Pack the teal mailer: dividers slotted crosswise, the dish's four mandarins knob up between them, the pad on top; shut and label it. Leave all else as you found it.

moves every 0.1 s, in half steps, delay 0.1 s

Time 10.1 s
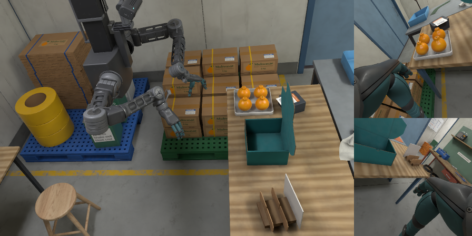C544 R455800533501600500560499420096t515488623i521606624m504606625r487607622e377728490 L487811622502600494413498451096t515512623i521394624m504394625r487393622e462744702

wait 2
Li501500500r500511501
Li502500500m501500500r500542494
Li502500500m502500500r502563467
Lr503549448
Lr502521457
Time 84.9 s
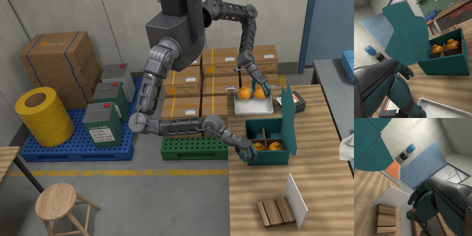C544 R538777457522591464588466467014t515532624i524561626m507561625r490540566e421756507 L579805596512598484441519578088t515504624i524401625m506401625r490460566e577740711

L523520608501496502500
L524524610
L523526604500498500500
L522530599500498500500
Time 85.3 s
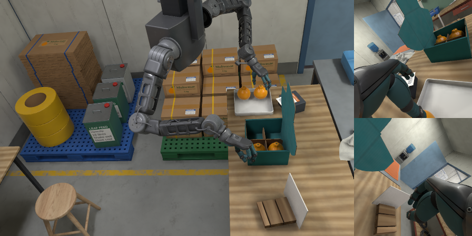C544 R538777457522591464588466467014t515532624i524561626m507561625r490540566e421756507 L584809618511598485439519577088t515504624i524401625m506401625r490460566e569727726

L521528593500496500500
L512518561
L505506523
L500500500
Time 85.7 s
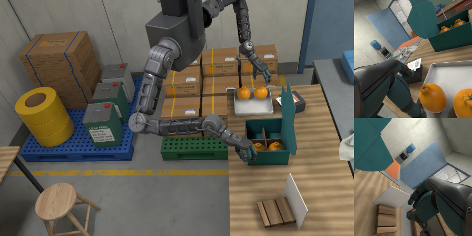C544 R538777457522591464588466467014t515532624i524561626m507561625r490540566e421756507 L588814636512598485438519576088t515504624i524401625m506401625r490460566e564716734

hold
L499504498t500505499i500497500m500495500
L495524484
L491544470i500497500
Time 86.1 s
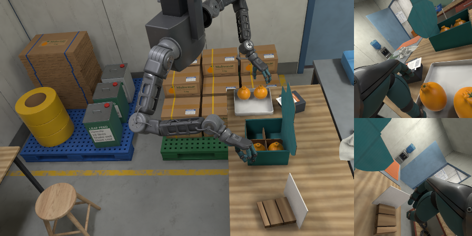C544 R538777457521591464588466467014t515532624i524561626m507561625r490540566e421756507 L588814636512598485438519576090t515505624i524400625m506400625r490460566e564717734

L492558469i500498500e518556472
L498560478e517550470
L505560485
L505556490
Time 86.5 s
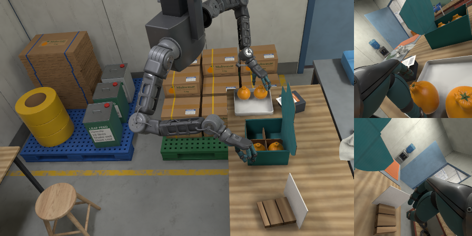C544 R538777457521591464588466467014t515532624i524561626m507561625r490540566e421756507 L587825631512598485438519576096t515509624i524397625m506397625r490460566e567727729

L504536495
L502514499
hold
hold
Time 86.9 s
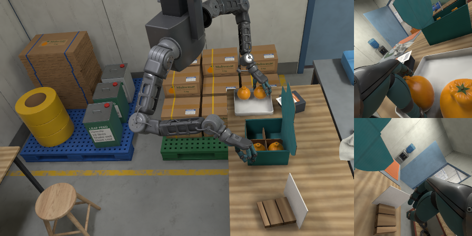C544 R538777457521591464588466467014t515532624i524561626m507561625r490540566e421756507 L588833629512598485438519576096t515509623i524397625m506397625r490460566e567732725

Lt500492501i500504500m500505500
hold
Lt500493501i500504500m500505500
Lt499500500i500505500m500505500
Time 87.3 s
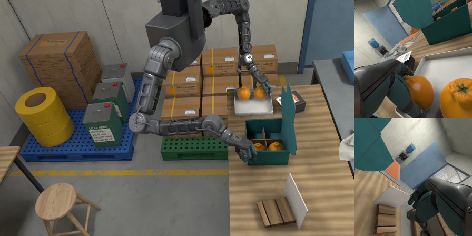C544 R538777457521591464588466467014t515532624i524561626m507561625r490540566e421756507 L588833629512598485438519576087t515503624i524401625m506401625r490460566e567733725

Lt500501500i500505500m500505500
Li500505500m500505500
Li500504500m500505500
Li500505500m500505500
Li500505500m500505500
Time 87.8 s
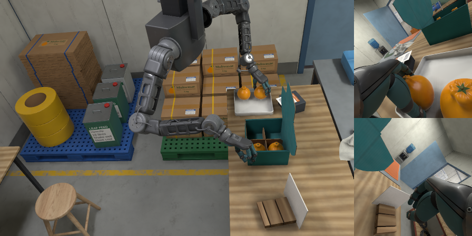C544 R538777457521591464588466467014t515532624i524561626m507561625r490540566e421756507 L588833629512598485438519576080t515504624i523409625m506409625r490460566e567732726

Li500505500m500505500
Li500499500m500505500
Lt500494501i500501500m500501500
Lt500486501i500505500m500503499r500499498
Lt500480501i500509500m500506499r500500497
Lm500508499r500500497
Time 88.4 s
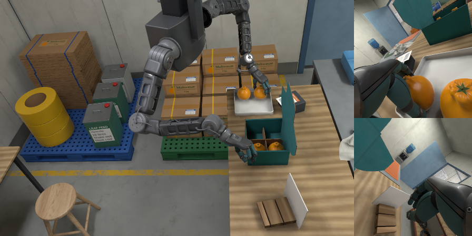C544 R538777457521591464588466467014t515532624i524561626m507561625r490540566e421756507 L588833629512598485438519576074t515501625i524412625m506412625r490459565e567732726

Lt500483501i499510500m500510499r500500497
Li499510500r500500497
Lt501483501r500500497
Lr500499497
L500496500
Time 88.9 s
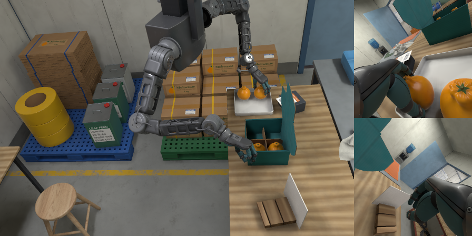C544 R538777457521591464588466467014t515532624i524561626m507561625r490540566e421756507 L588833629512598485438519576071t515500625i524413626m506414625r490460560e567733726

L500470500r500499498
L500442496
L495430482r500499498
L490434461500502500500
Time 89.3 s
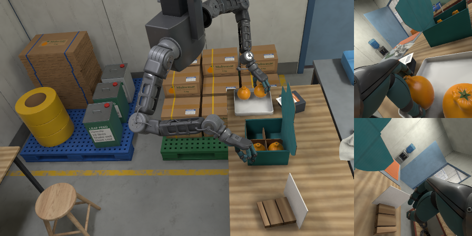C544 R538777457521591464588466467014t515532624i524561626m507561625r490540566e421756507 L588827629512598485438519576071t515500625i524414626m506414625r490458557e567729727

L482442438
L479448421500504500500
L475454404
L480458397500504500500e539544435
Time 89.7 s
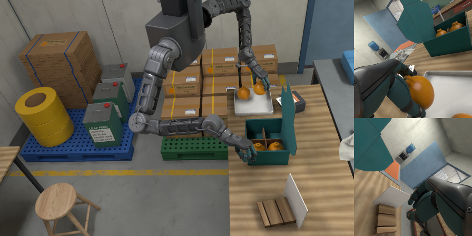C544 R538777457521591464588466467014t515532624i524561626m507561625r490540566e421756507 L585815618512598485439519577071t515500625i524414626m506414625r490457556e570730725

L485464401500504500500
L491468411500504500500
L493474414500504500500
L497476412
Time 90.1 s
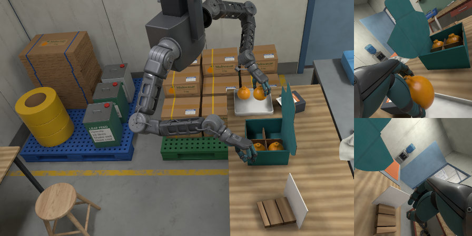C544 R538777457521591464588466467014t515532624i524561626m507561625r490540566e421756507 L581808598511598485441519578071t515500625i524414626m506414625r490457556e577739711

L499476408500504500500
L500476406e527524415
L501478407499504498500e524518414
L503482411499504498500e518514416
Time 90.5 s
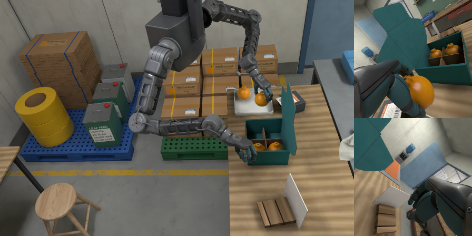C544 R538777457521591464588466467014t515532624i524561626m507561625r490540566e421756507 L580803580511598485443518580071t515500625i524414626m506414625r490457556e582745695

L505486410500504500500
L509486405498504501500
L513490397
L521494395500504500500
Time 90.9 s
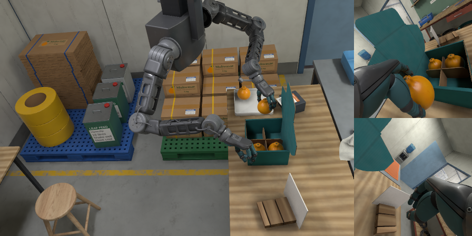C544 R538777457521591464588466467014t515532624i524561626m507561625r490540566e421756507 L581801561510598485445519581071t515500625i524414626m506414625r490457556e584748677

L525500397e500496403
L525502409499504498500e496494415
L516502443e496496448
hold
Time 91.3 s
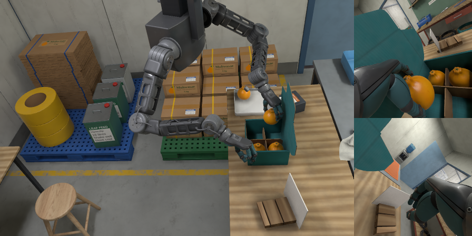C544 R538777456521591464588466467014t515532624i524561626m507561625r490540566e421756507 L585800540510598484447519583071t515500625i524414626m506414625r490457556e584748658

hold
hold
L503524501
L506550501500498500500
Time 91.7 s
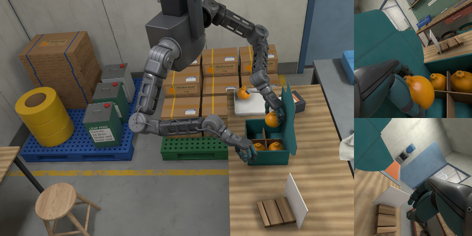C544 R538777457521591464588466467014t515532624i524561626m507561625r490540566e421756507 L586801537510598484447519583071t515500625i524414626m506414625r490457556e584748655

L507572503
L507574500
L509576499e480522491
L506574498e481520488
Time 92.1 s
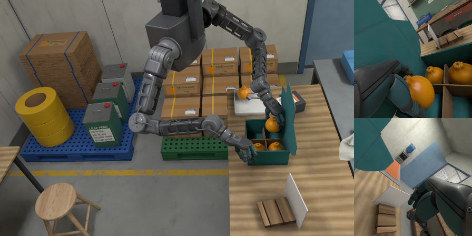C544 R538777457521591464588466467014t515532624i524561626m507561625r490540566e421756507 L587813537510598484447519583071t515500625i524414626m506414625r490457556e580753655

L502568499e481522488
L501560502e480522491
L503546501
L503534501
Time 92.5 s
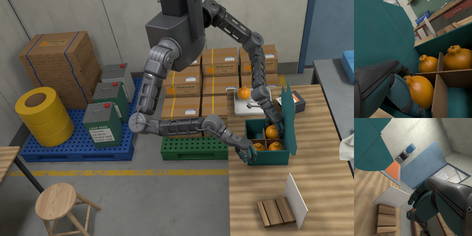C544 R538777457521591464588466467014t515532624i524561626m507561625r490540566e421756507 L588828537510598484447519583071t515500625i524414626m506414625r490457556e576758652

L501520502
hold
hold
L500500500t500488501i500506500m500506500
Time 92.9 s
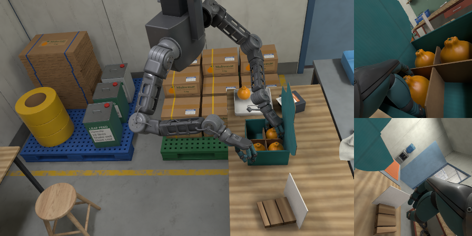C544 R538777456521591464588466467014t515532624i524561626m507561625r490540566e421756507 L588833537511598484447519583071t516500625i524413626m506414625r490457556e574760651

Lt500496500i500502500m500502500
Lt500501500i500499500m500499500
Lt500503500i500497500m500497500
Lt500504500i500495500m500495500
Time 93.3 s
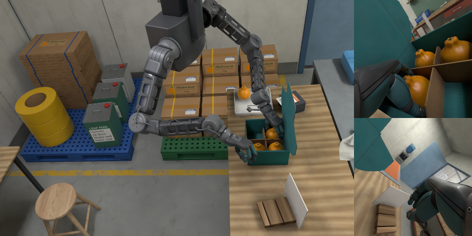C544 R538777456521591464588466467014t515532624i524561626m507561625r490540566e421756507 L588833537511598484447519582075t515502625i524412626m506413625r490457556e574760651

Lt500506500i500489500m500487500r500501504
Li500492500m500487499r500501505
Lm500488499r500501505
Lr500501505
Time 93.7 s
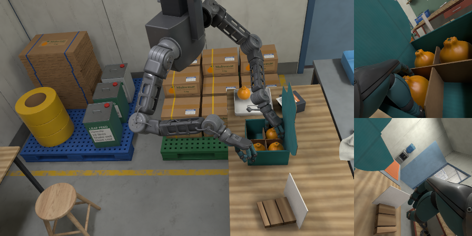C544 R538777457521591464588466467014t515532624i524561626m507561625r490540566e421756507 L587833537511598484447519583090t515507624i524402626m507403625r490459560e574760651

Lt500498500m500496499r500501505
Lt500496501i500501500m499502500
Lt500491502i500504501m499506500r500500499
Lt500490502i500505501m499507501r500500497
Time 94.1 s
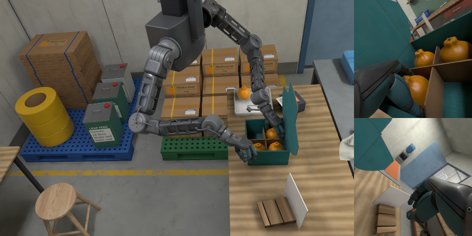C544 R538777457521591464588466467014t515532624i524561626m507561625r490540566e421756507 L588833537511598484447519583087t516504625i524403626m507401625r490460565e574760651

Lt499502499i500498500m499499500r500500501
Lt499505498i500496499m500496500
L500494500t499507498
L498480501t500502499m500496499
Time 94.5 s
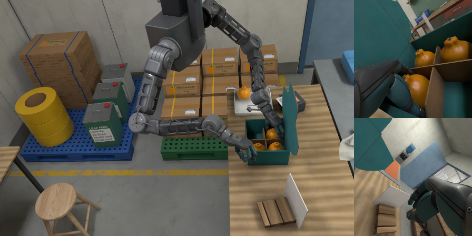C544 R538777457521591464588466467014t515532624i524561626m507561625r490540566e421756507 L588833537511598484447519583086t515503625i524402626m506403626r490460566e574760651

L499460503t500502500
L499436503
L498418504m500501500e531468516
L493408504e533462515
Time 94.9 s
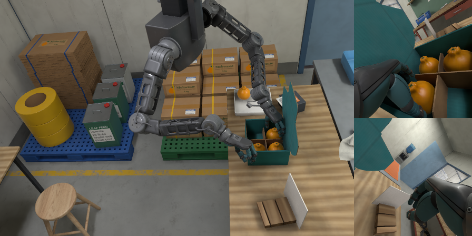C544 R538777456522591464588466467014t515532624i524561626m507561625r490540566e421756507 L588823538511598484447519582089t516505625i524402625m506400625r490460566e576758653

L489412516t499501499
L483428537
L479452565501498502500t499500500
L476470586
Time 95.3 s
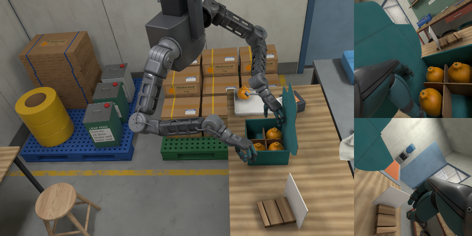C544 R538777456522591464588466467014t515532624i524561626m507561625r490540566e421756507 L585806543511598484447519582089t515506624i524402625m506402625r490460566e582751659

L474482601500496500500t500499500e507490593
L472490610500496500500e502486600
L471496608e495486598
L473500600501498502500e490486589
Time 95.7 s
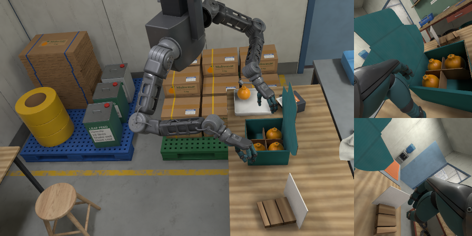C544 R538777457522591464588466467014t515532624i524561626m507561625r490540566e421756507 L580803564511598484444519581088t515505624i524402625m506402625r490460566e584749677

L476502593501496502500
L476504593500496500500
L474508597500496500500
L473510600
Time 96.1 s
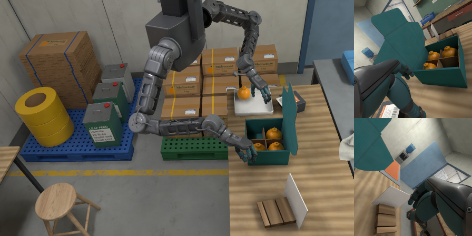C544 R538777456522591464588466467014t515532624i524561626m507561625r490540566e420756507 L575803583511598484443520580088t515505624i524402625m506402625r490460566e581746696

L476510598501496502500
L477510595
L476512593500496500500
L475516599
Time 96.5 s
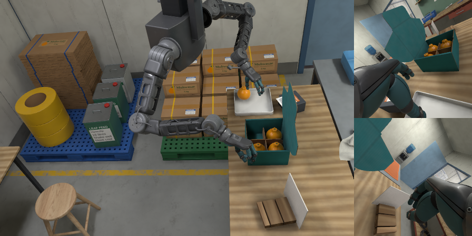C544 R538777457522591464588466467014t515532624i524561626m507561625r490540566e421756507 L570805603511598484441519578088t515505624i524402625m506402625r490460566e575739714

L474522601500498500500
L474528604501496502500
L472532603
L473532600500496500500
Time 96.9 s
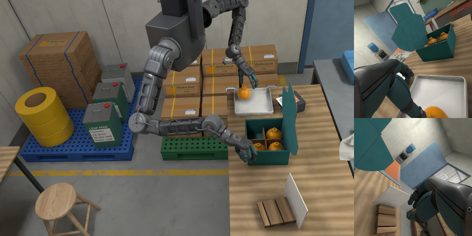C544 R538777457522591464588466467014t515532624i524561626m507561625r490540566e421756507 L565810624511598485439519577088t515505624i524402625m506402625r490460566e567728728

L480528581
L490516544
hold
hold
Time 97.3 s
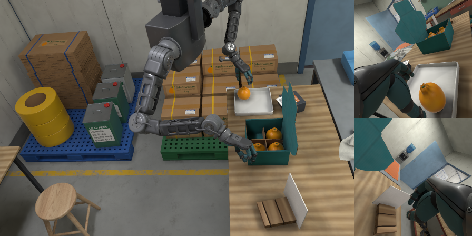C544 R538777457521591464588466467014t515532624i524561626m507561625r490540566e421756507 L562814638512598485438520576088t515505624i524402625m506402625r490460566e562718735

hold
L494522487t500505500i500495500m500495501
L490546476
L490560473m500496500e516564469
